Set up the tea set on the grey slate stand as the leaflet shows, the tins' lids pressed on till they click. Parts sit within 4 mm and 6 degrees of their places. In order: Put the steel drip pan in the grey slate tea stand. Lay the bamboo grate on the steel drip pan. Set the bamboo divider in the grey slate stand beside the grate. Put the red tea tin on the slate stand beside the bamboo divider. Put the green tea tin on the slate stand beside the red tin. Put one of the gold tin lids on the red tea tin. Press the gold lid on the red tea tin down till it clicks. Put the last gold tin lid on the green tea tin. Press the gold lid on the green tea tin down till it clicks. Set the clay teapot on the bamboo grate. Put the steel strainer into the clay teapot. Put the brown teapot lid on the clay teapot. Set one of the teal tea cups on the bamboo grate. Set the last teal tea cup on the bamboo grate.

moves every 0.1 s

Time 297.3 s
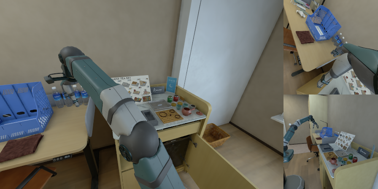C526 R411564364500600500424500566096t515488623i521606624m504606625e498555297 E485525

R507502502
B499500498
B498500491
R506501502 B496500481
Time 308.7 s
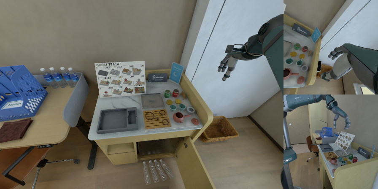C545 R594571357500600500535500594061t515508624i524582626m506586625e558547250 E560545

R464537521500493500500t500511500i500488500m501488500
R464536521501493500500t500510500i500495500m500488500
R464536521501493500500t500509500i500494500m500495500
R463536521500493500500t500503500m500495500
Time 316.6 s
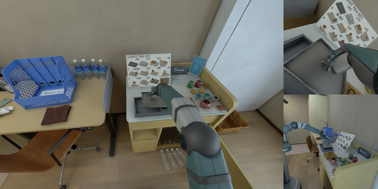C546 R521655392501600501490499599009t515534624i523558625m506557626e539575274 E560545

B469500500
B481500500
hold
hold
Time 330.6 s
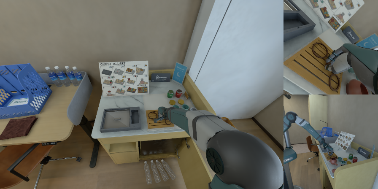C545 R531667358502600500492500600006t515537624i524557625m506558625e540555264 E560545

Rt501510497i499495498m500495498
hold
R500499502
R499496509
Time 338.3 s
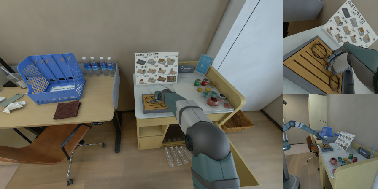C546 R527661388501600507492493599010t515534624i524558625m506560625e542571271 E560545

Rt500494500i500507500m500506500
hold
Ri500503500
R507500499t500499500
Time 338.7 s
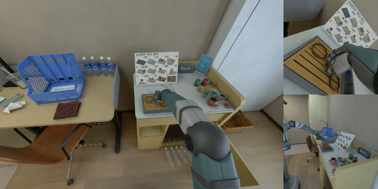C546 R527661388501600507492493599020t515529624i524564625m506565625e542571271 E560545

hold
hold
hold
R513494500500500500500
R522488502501500499500
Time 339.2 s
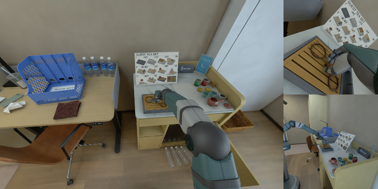C546 R529659389501600507493493599020t515529624i524564625m506565625e542571271 E560545

R534486504502500498500
R545488506502500497500
R553491509502501496500
R558493510503501495500
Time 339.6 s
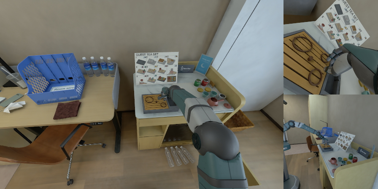C546 R544655393507599510494491599020t515529624i524564625m506565625e547571271 E560545

R560494510503500495500
R561494509502500494500
R562495509502500494500
R562496509503500494500
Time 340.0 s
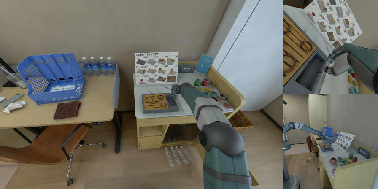C546 R566652398516598512494488599020t515529624i524564625m506565625e555575273 E560545

R559496508502500495500
R555496506502500495500
R549497504502500496500
R543497502502499496500
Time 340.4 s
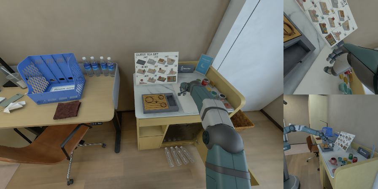C546 R584651403524596514494487599020t515529624i524564625m506565625e562583276 E560545

R536498500501499497500
R529499498501499498500
R520500495
hold
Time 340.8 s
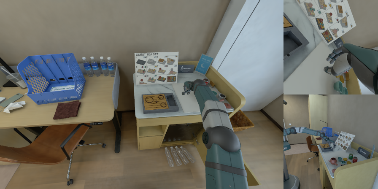C546 R591650405527595514493487599020t515529624i524564625m506565625e565590278 E560545

hold
hold
hold
B505500500
B515500500
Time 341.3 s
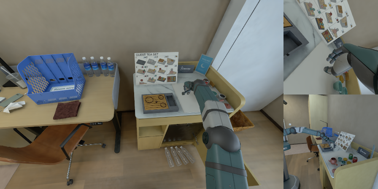C546 R591650405527595515493487599020t515529624i524564625m506565625e565590278 E560545

B527500500
B538500500
B547500500
B555500500
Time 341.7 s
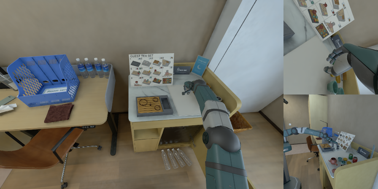C546 R591650405527595515493487599020t515529624i524564625m506565625e563590277 E560545

B561500500
R510501491 B566500500
B569500500
B571500500
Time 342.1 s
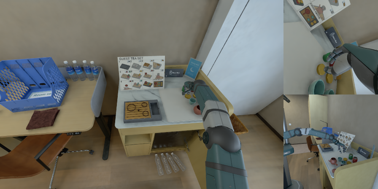C546 R591650405527595515493487599020t515529624i524564625m506565625e565589278 E560545

B571500500
B568500500
B564500500
B558500500
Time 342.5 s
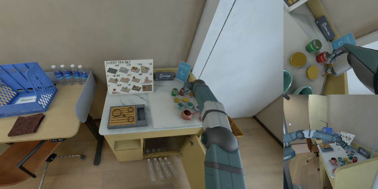C544 R589649409526595516493485599020t515529624i524564625m506565625e558593286 E560545

B550500500
B541500501
B531500501
B520500500
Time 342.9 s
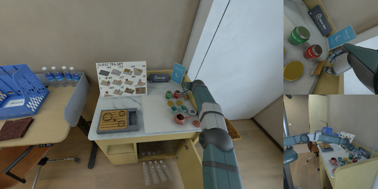C545 R589651410526595515493487599020t515529624i524564625m506565625e560597287 E560545

B509500500
hold
hold
hold
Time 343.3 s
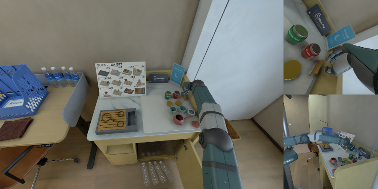C545 R589651410526595515493486599020t515529624i524564625m506565625e561597288 E560545

hold
hold
hold
hold
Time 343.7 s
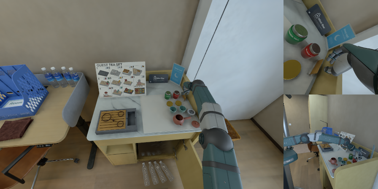C545 R589651410526595515493486599020t515529624i524564625m506565625e561597288 E560545

hold
hold
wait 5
R498500500
R496500501
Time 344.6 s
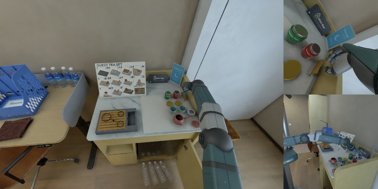C545 R589651410526595515493486599020t515529624i524564625m506565625e561597288 E560545

R495499501
hold
R498499500500500500500
R499500500
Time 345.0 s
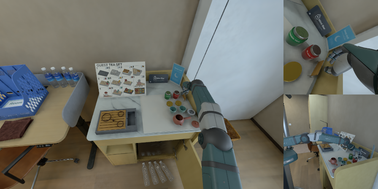C545 R587651410526595515492486599020t515529624i524564625m506565625e561597288 E560545

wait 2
Rt500499501i500502501m500499499
Rt500490502i499512503m499492494
Rt499476502i496527502m499481477
Rt500465499i493535498m499480461
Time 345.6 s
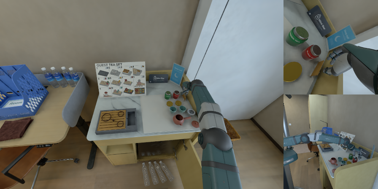C545 R587651410526595515492486599031t515520626i523576628m505556618e561597288 E560545

Rt500467497i494530496m501488458
Ri495517496m501499473
Ri497507498m501500487
Rm500500495
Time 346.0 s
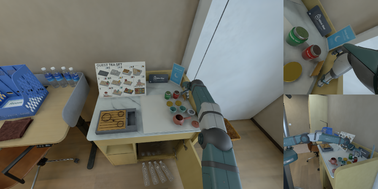C545 R587651410526595515492486599070t515489624i517605624m506545577e561597288 E560545

hold
R501504500501500500500t500509502i499489502
R502513500502500499500
R502520501503500499500t500509501i500492501
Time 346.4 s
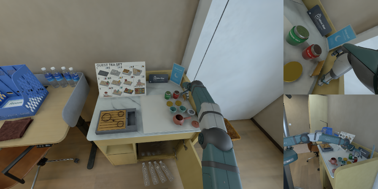C545 R588653410526595516492485599062t515494624i515597626m506544574e561597288 E560545

R501524501i500496500
R501522501t500503500
R501519500501500500500t500499500i501500500
R500512500t500505501i500496501
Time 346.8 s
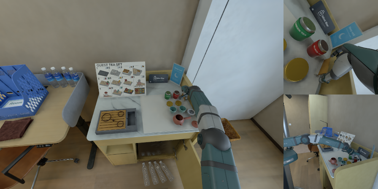C545 R588661411527595518492483598056t515498625i515593626m506544574e561599288 E560545

R500505500t500502500i500499500
Rt500505500i500495500
Rt500508500i500491500m500500497
Rt501514500i501486500
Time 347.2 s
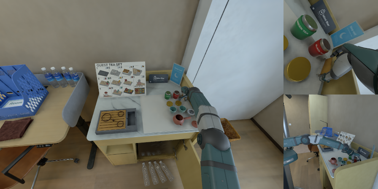C545 R588663411527594519492483598050t515502625i515590626m506544574e561600288 E560545

Rt500498499i500504499m500500501
R500498500t500494499i500509499
Rt499500500i500499500m500500502
R499500500t500506500i500491500m500500497
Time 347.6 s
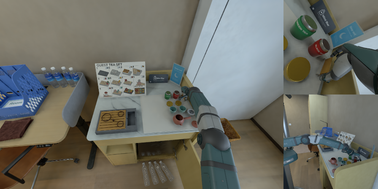C545 R588663411527594519492483598050t515502624i515591625m506544574e561600288 E560545

Ri500489500
Rt500504500i499496500m500500501
Rt500502500i500499500m500500502
Rt501506500i501495500m500500499
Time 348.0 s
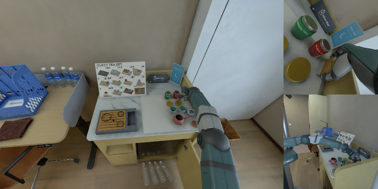C545 R588663411527595519492483598044t515506624i515585626m506544573e561600288 E560545

hold
Rt501507500i501493500
Ri500493500m501500497
Rt500507500m501500497
hold
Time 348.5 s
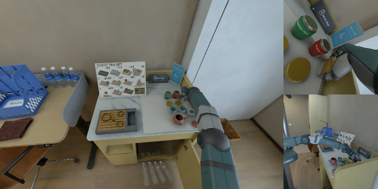C545 R588663411527595519492483598043t515507624i515584626m507544569e561600288 E560545

Rm500500497
hold
R501496500
R500488500m500501498
R499477499
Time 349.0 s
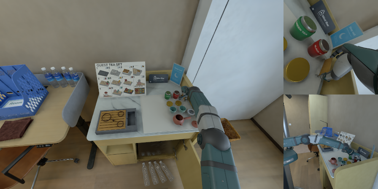C545 R588661411527595519492483598043t515507624i515584626m507544566e561599288 E560545

R497468497
R489464493500498500500
R475466488500497500500
R463475482500495500500
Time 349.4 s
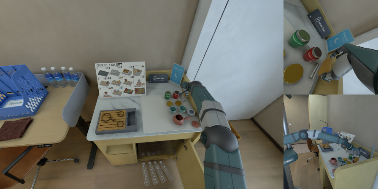C545 R583648408526594520490482598043t515507624i515584626m507545565e558587285 E560545

R456489477500494500500
R453500476499494500500
R451505476499494500500
R450506476499493500500
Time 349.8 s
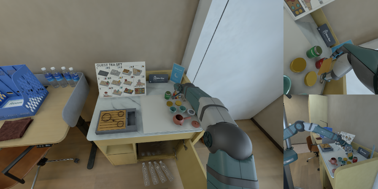C545 R564646399525594522481482597043t515507624i515584626m507545565e551571277 E560545

R451506475500493500500
R451505475500493500500
R451505476499493501500
R452507477499493501500
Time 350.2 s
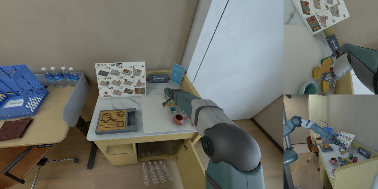C545 R544648389522594524472482594043t515507624i515584626m507545565e543563271 E560545

R456511479500493500500
R463516482500494500500
R473520487499496500500
R483522492499497500500
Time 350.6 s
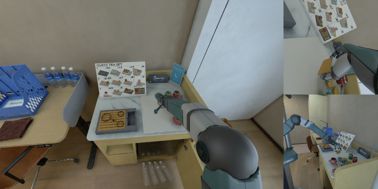C545 R529654382520594526464482592043t515507624i515584626m507545565e538561269 E560545

R491520496
R496514499
R499506499500500501500
hold
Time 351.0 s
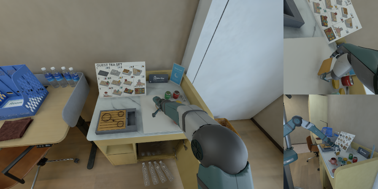C545 R527661381520595526463483591043t515507624i515584626m507545565e537563271 E560545

R500499500
hold
R500501500
R501503500499501501500
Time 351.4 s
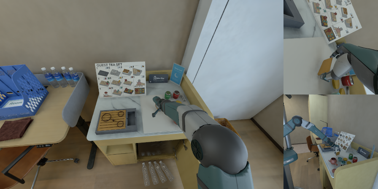C545 R527661381520595526463483591043t515507624i515584626m507545565e537563271 E560545

R501505500
R501506500499501501500
R501504500t500503500i500497500
Rt500499500i500499500
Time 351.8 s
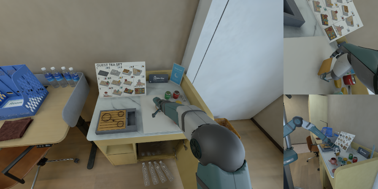C545 R527663381519595524464484592043t515507624i515584626m507545565e537564272 E560545

R500500500t500498500i500502500
Rt500496500i500504500
Rt500494500i500508500m500499502
Rt500496500m500499505
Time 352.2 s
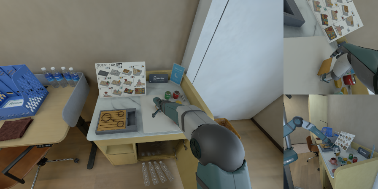C545 R527663381519595524464484592049t515503624i515589626m507545565e537564272 E560545

Rm500499507
Rm500500506
Rm500500505
hold
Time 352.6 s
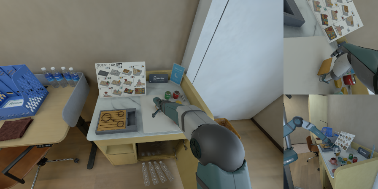C545 R527663381519595524464484592053t515501624i515593626m507544573e537564272 E560545

hold
hold
R501500500499502503500
R501499500499505505500
R501499500498507507500
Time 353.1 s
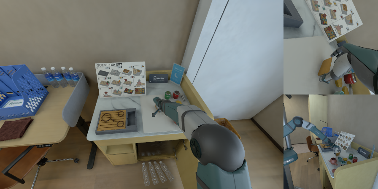C545 R527663381516596523468483593053t515501624i515593626m507544574e537564272 E560545

R501500500498509509500
R502500500497510510500
R502500501497511510500
R502499501497511511500
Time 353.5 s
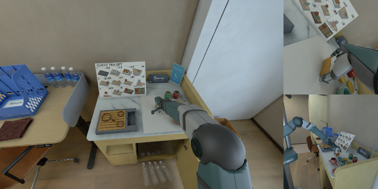C545 R527663381506598518483483597053t515501624i515593626m507544574e538564273 E560545

R502500500497511511500
R502499500497512511500
R502500500497512511500t501505500i500496500
R502500500497511510500
